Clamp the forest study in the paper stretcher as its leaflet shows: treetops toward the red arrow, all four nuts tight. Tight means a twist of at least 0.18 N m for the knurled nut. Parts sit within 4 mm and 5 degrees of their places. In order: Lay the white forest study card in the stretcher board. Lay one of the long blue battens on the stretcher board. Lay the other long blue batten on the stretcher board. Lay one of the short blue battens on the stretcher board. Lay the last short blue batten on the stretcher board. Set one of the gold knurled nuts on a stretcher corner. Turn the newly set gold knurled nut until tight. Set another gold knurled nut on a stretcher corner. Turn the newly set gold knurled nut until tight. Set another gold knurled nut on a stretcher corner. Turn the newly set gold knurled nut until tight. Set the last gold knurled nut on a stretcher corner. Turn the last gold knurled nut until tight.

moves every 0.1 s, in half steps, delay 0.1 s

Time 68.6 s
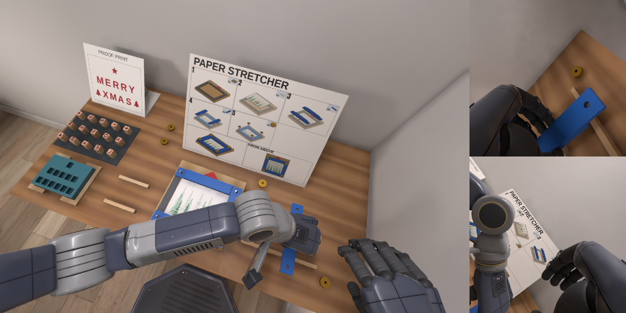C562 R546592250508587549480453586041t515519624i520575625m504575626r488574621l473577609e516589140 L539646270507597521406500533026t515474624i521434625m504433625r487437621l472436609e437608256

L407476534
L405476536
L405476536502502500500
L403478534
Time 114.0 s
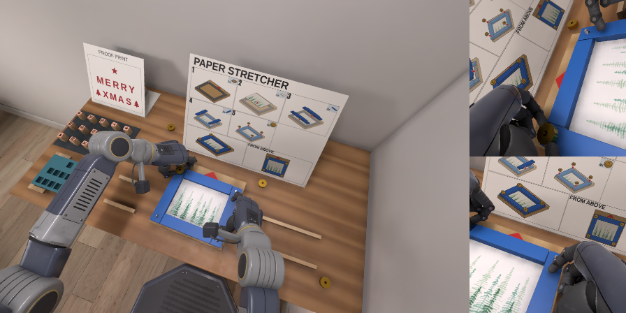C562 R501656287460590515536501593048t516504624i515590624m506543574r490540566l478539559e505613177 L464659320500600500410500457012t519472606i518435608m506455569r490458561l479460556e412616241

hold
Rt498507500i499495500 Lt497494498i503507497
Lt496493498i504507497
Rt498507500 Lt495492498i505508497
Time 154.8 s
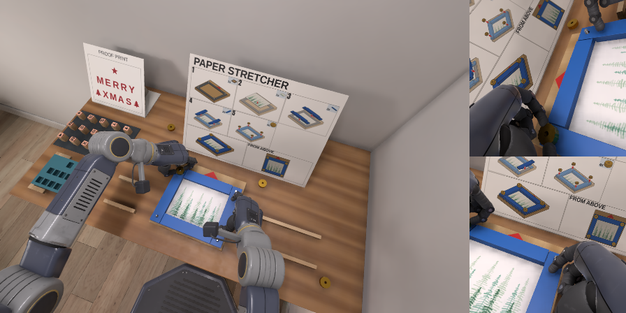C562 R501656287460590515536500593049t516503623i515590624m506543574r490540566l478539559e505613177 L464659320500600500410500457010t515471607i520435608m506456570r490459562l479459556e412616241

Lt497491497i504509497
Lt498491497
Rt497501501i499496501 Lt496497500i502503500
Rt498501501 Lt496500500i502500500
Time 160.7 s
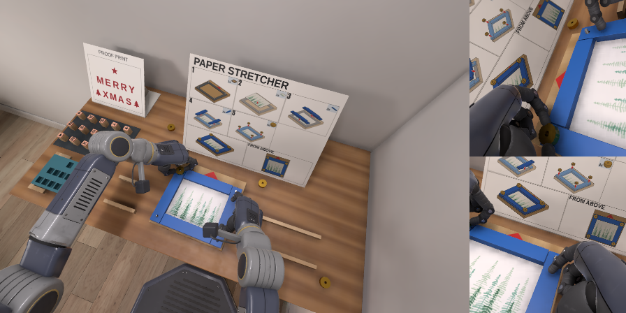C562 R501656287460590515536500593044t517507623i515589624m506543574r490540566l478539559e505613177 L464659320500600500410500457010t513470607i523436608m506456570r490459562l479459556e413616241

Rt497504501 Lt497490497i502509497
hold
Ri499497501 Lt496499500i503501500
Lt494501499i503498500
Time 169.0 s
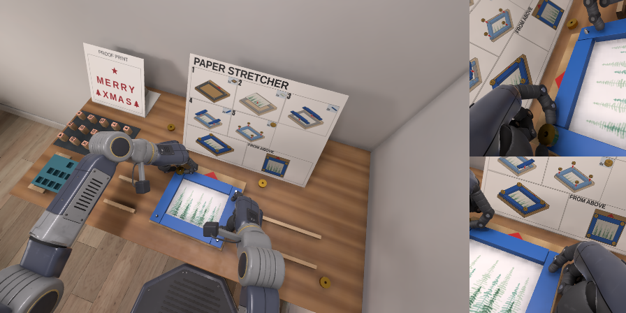C562 R501656287460590514536501593049t516503623i515590623m506543574r490540566l478539559e505613177 L464660320500600500410500457007t505468607i530438608m506456570r490459562l479459556e412616241

Ri499500501 Lt506504500i495495500
Lt512504500i489495500
Ri499499501 Lt514503500i488496500
Rt498501501 Lt510501500i492500500
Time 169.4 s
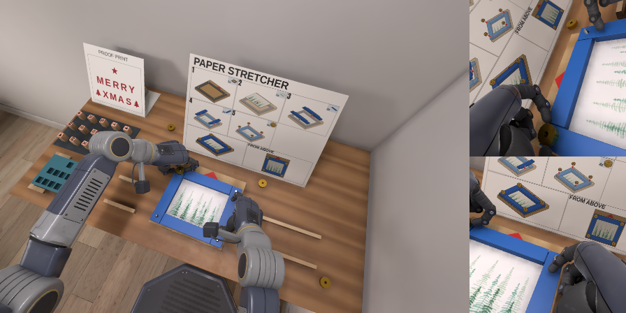C562 R501656287460590515536501593049t516503623i515590624m506543574r490540566l478539559e505613177 L464660320500600500410500457014t512473606i523432608m506456570r490459562l479459556e413616241

Lt504497499i496504499
Lt501493498i500508498
Rt497501500 Lt500492498i501509498
Ri499499500 Lt498493499
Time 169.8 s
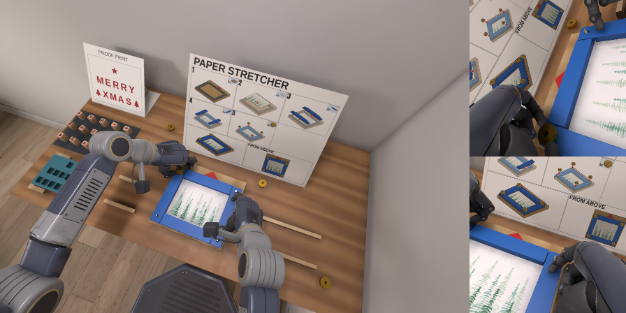C562 R501656287460590515536501593048t516503624i515590624m506543574r490540566l478539559e505613177 L464660320500600500410500457011t519471606i518435607m506456570r490459562l479459556e413616241

hold
Lt497493498i503506498
Rt498502500 Lt495493497i504507497
Lt494492497i505507497
Ri499498500 Lt494491497i505508497
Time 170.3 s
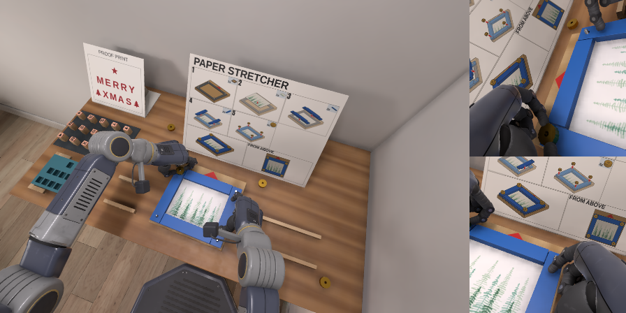C562 R501656287460590515536501593049t516503624i515590624m506543574r490540566l478539559e505613177 L464659320500600500410500457011t515471607i521435608m506456570r490459562l479459556e413616241

Lt496491498i504509498
Lt497490498i502509498
Lt498491498
Lt495499499i502500499
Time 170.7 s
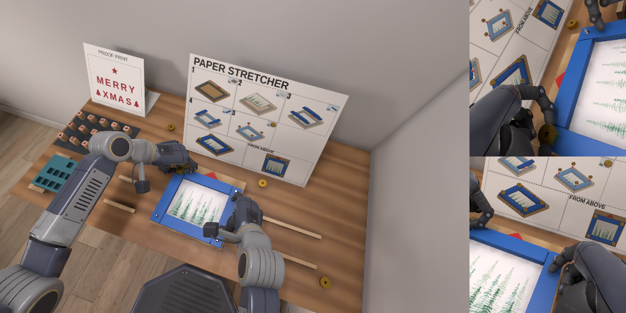C562 R501656287460590515536501593049t516503624i515590624m506543574r490540566l478539559e505613177 L464659320500600500410500457007t509468607i529438608m506456570r490459562l479459556e413616241

Lt494502499i503497500
Rt498503500i499497500 Lt496502499
Lt503503500i498495500
Lt510504500i491495500
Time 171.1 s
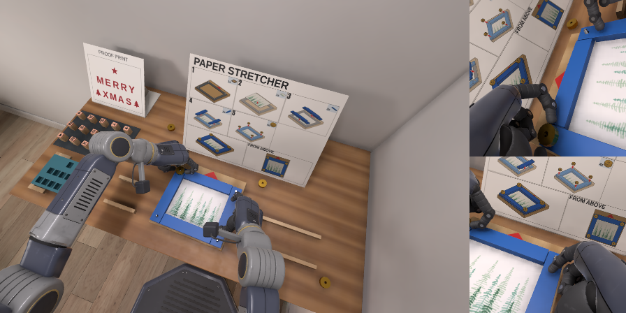C562 R501656287460590515536501593049t516503624i515590624m506543574r490540566l478539559e505613177 L464660320500600500410500457009t503470606i531436608m506456570r490459562l479459556e413616241

Lt514504500i487495500
Lt512502500i489498500
Lt507499499i495502499
Rt498504500 Lt502495499i499507499
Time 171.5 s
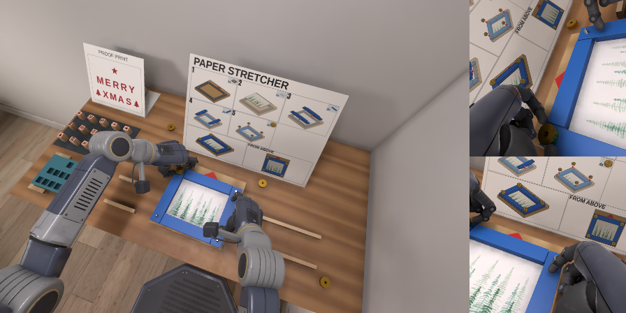C562 R501656287460590515536501593049t516503624i515590624m506543574r490540566l478539559e505613177 L464660320500600500410500457015t518473607i518431608m506456570r490459562l479459556e413616241

Lt500492498i501509498
Ri499496501 Lt499493498i501508498
Lt498494498
hold
Lt497493498i503506498
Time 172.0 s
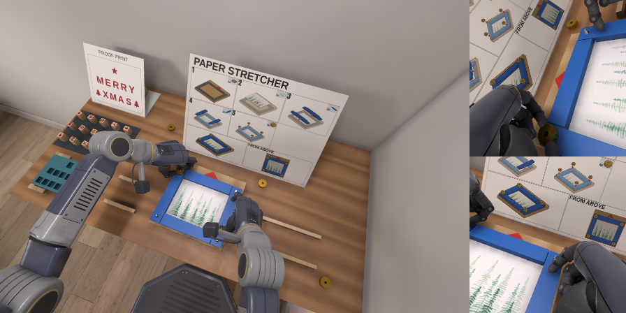C562 R501656287460590515536500593049t516503624i515590624m506543574r490540566l478539559e505613177 L464659320500600500410500457011t518471606i518435608m506456570r490459562l479459556e413616241

Lt496493498
Rt498505500 Lt496493498i504507498
Ri499496500 Lt495492497
Li503508497
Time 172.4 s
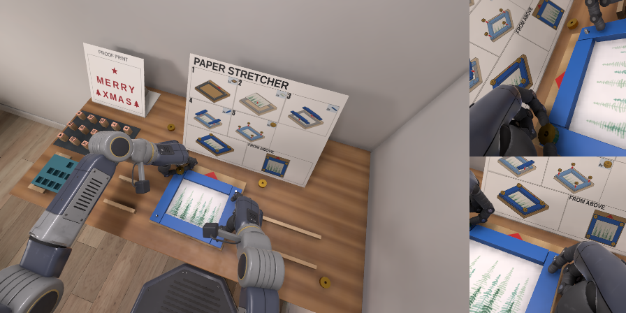C562 R501656287460590515536500593049t516503624i515590624m506543574r490540566l478539559e505613177 L464659320500600500410500457010t515471607i521435608m506456570r490459562l479459556e413616241

Lt498492498
Ri499495500 Lt497499500i502501499
Lt496501499i502498499
Lt497502499i502496499
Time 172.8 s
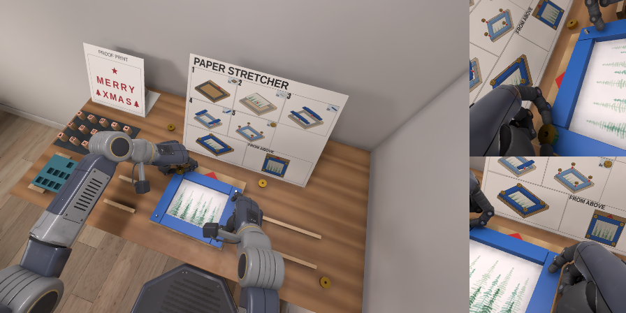C562 R501656287460590515536500593048t516504624i515590624m506543574r490540566l478539559e505613177 L464659320500600500410500457009t511470607i525436608m506456570r490459562l479459556e413616241

Lt500502500i499496500
Lt505503500i495496500
Lt509502500i492498500
Lt509502500i492499500
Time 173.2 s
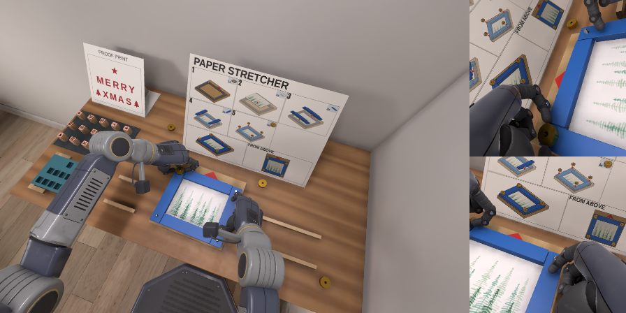C562 R501656287460590515536500593047t516504623i515589624m506543574r490540566l478539559e505613177 L464660320500600500410500457014t510472606i525432608m506456570r490459562l479459556e413616241

Rt499504500 Lt506499500i495502500
Rt499505500 Lt503496499i499505499
Lt501493498i501509498
Lt499492498i502508498
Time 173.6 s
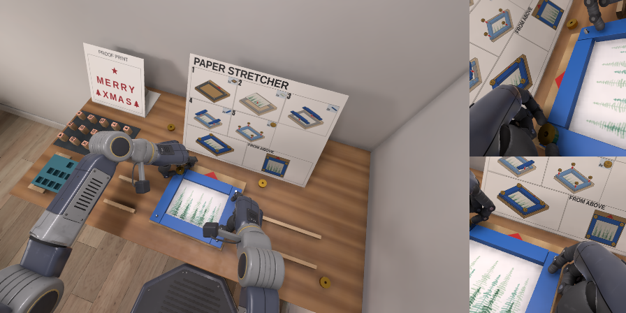C562 R501656287460590515536500593047t517505623i515589624m506543574r490540566l478539559e505613177 L464660320500600500410500457014t519473606i517433607m506456570r490459562l479459556e413616241

Rt499505500
Lt498494498i501506498
Lt498494498
Rt498505501 Lt498494498
Lt498494498i502506498
Rt498505501
Rt498505500 Lt497494498
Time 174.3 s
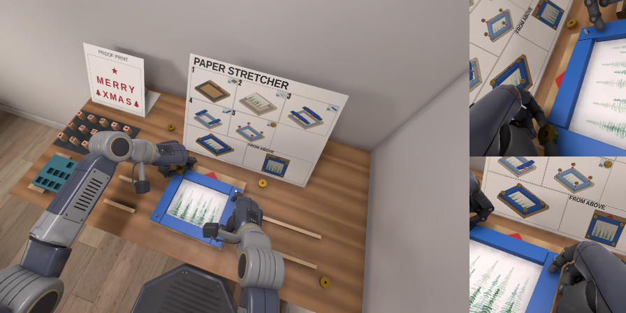C562 R501656287460590515536500593045t517506624i515589624m506543574r490540566l478539559e505613177 L464659320500600500410500457011t517471607i518435608m506456570r490459562l479459556e413616241

hold
Lt499494498
Rt498504500 Lt499496498i501503498
Lt499500499i502498499
Ri499495500 Lt498503500i502496500
Li501496500
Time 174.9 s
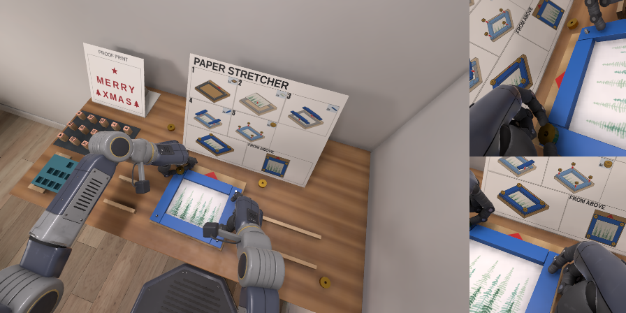C562 R501656287460590515536500593044t517507624i515589624m506543574r490540566l478539559e505613177 L464659320500600500410500457011t516471606i520434607m506456570r490459562l479459556e412616241

Rt498503500 Lt500502500i499498500
Lt502501500i498499500
Li497500500
Lt499500500i500499500
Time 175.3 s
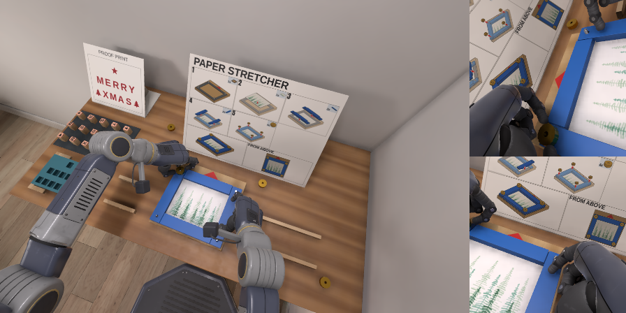C562 R501656287460590515536500593044t517507624i515589624m506543574r490540566l478539559e505613177 L464660320500600500410500457016t516474606i520431607m506456570r490459562l479459556e413616241

Lt500501500i499500500m500501503r500500502l500501501
Rt498502499 Lt500502500i498500500m500501505l500502503
Rt497502499 Lt501502500i498500500
L500498498i499499500m500500502r500500502l500500502
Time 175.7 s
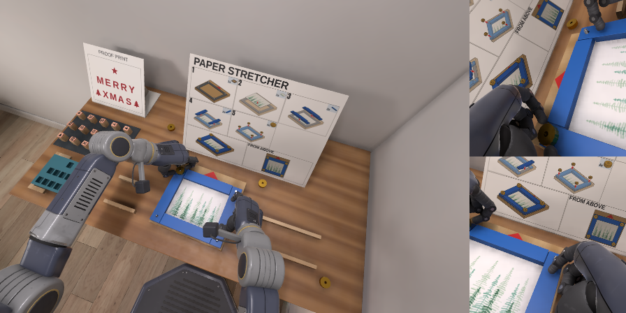C562 R501656287460590515536500593044t517507624i515589624m506543574r490540566l478539559e505613177 L464660320500600500410500457016t516475607i518430607m506457572r490459564l479461557e413616241

Rt497502500 L500496498l500500501
Lt500501500r500501501
hold
Lt501495500i501505500
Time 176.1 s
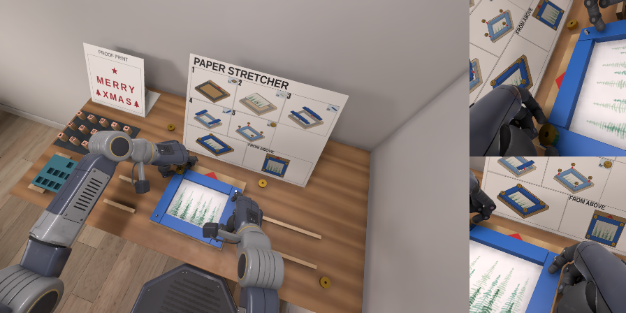C562 R501656287460590516536500593044t517507623i515589624m506543574r490540566l478539559e505613177 L464659320500600500410500457018t517476607i517430607m506457574r490459566l479461559e413616241

Ri499496501 Lt501490500i501509500
Rt497503501 Lt501495498i501505498m500500499r500500499
Ri499497501 Lt500503500i499500500m500500499r500500501
Rt497503500 Lt500496497i501507497m500500498r500500499l500499499
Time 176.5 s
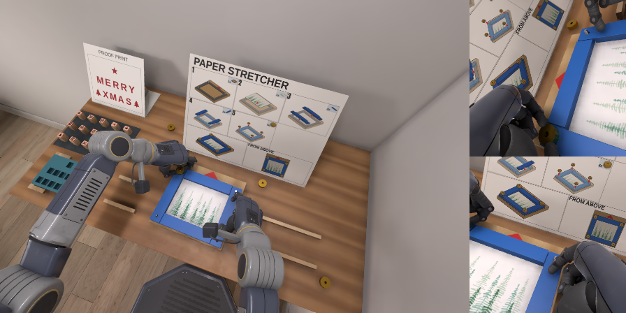C562 R501656287460590516536500593043t517508624i515589624m506543574r490540566l478539559e505613177 L464659320500600500410500457011t517472606i518434607m506457574r490460565l479461559e413616241

Rt497502500 Lt501488495i503514494m500500497r500500497l501499498
L500498498500502500500t502482492i504518490m500500497l501499497
L500498498500514500500m500500497r500500497
Rt497501500 L502500496500528500500t501481491i501520489m500500497r500500497l500500498
Ri500498500 L503500494500534500500m500500497r500500497l500500498
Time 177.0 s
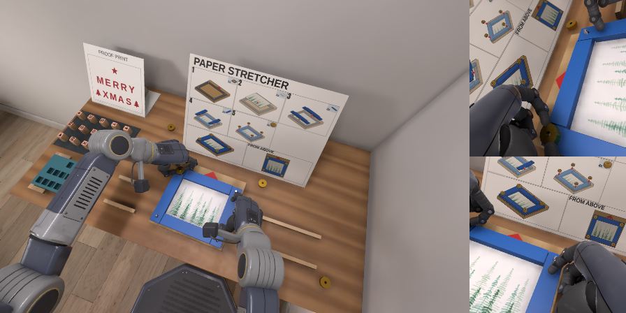C562 R501656288460590516536500593043t517508624i515588625m506543574r490540566l478539559e505613177 L464659321500600500408500460010t518471606i524436608m506457570r490460563l479460556e413616242

L503500494498534500500m500500497r500500497l500500498
L500500498498532500500t503481490m500500497r500500497l500499498
Ri499498500 L500502498500532500500
L500502496500534500500m500500497r500499498l500499498
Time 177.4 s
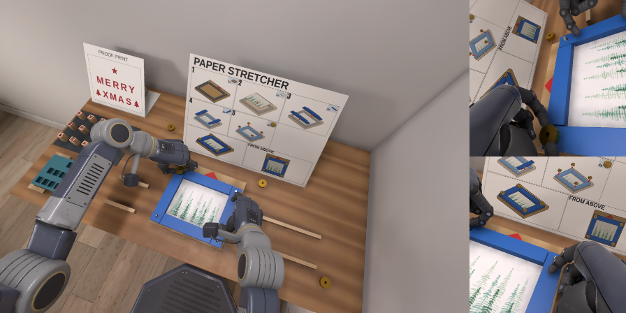C562 R501656287460590515536500593043t517508624i515589624m506543574r490540566l478539559e505613177 L464659320500600500401500483010t519471607i520436608m506456567r490460559l479460554e414615248

Rt497501500 L500502496500532500500t500486494i501515492m500500498
Lt498496498i500505498m500500501r500500501l500501500
Ri499499500 L500502496500504500500t498501500i501499500l500501501
L500502496500494500500t498503500i501498500
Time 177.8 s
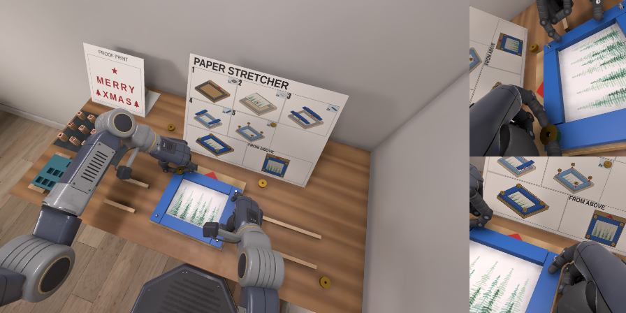C562 R501656288460590515536500593044t517508624i515588624m506543574r490540566l478539559e505613177 L464659321500600500400500503010t522471607i519436608m506456564r491459558l478459552e415613253

Rt497500500 L500500498500486500500t498504500i500496500
L500498500500482500500t499505500i500495500l500500501
L500498502500482498500t498503500i498495500m500500504r500500502l501501502
Ri500498500 Li498498499m500500506r500502503l501502503
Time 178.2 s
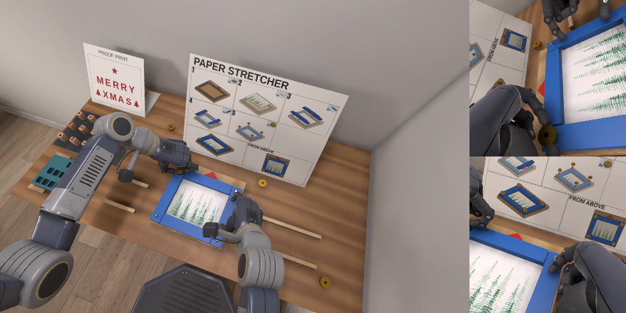C562 R501656287460590515536500593043t517508624i515589624m506543574r490540566l478539559e505613177 L464659320500600500400500495016t519475606i520432608m506456566r491460559l478460553e415614251

Li497499499m500500506r500500505l501502503
Rt497499500i500499500 Lt499500500m500500504l500500502
Li499500500r499499503l500500502
Ri499499500 Lm500500502
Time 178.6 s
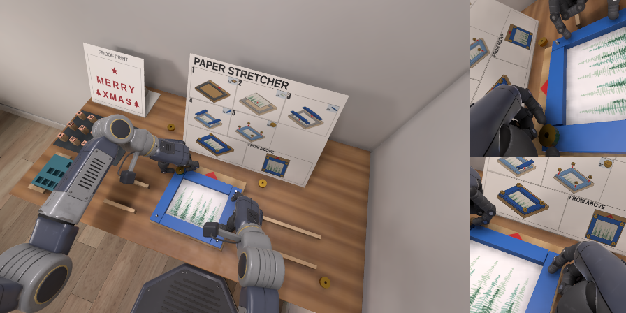C562 R501656287460590515536500593044t517508624i515589624m506543574r490540566l478539559e505613177 L464659320501600499400500490019t517477607i517429607m506457573r491460564l479462557e414614250

Lr500500502l500500502
L498500498500496502500
L498500498500486502500r500500501
L500500498500478500500
L500500498502474500500
